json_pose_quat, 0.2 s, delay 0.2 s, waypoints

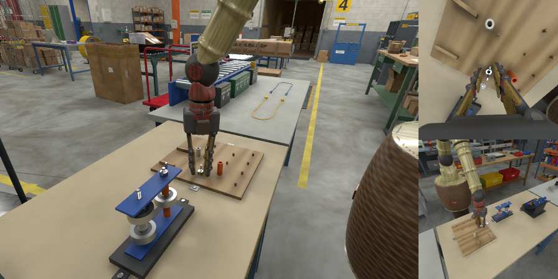R 555 236 23, 1 0 -100, -57 -82 -1, 27. Base. Camera 145 611 396, 63 -63 -45, -70 -72 3
{"arm": {"position": [0.555, 0.236, 0.023], "rotation": [0.003, -0.954, 0.300, -0.004], "gripper": 0.027}, "base": [0.000, 0.000, 0.000]}

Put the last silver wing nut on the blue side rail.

{"arm": {"position": [0.554, 0.236, 0.023], "rotation": [0.004, -0.954, 0.300, -0.004], "gripper": 0.009}}
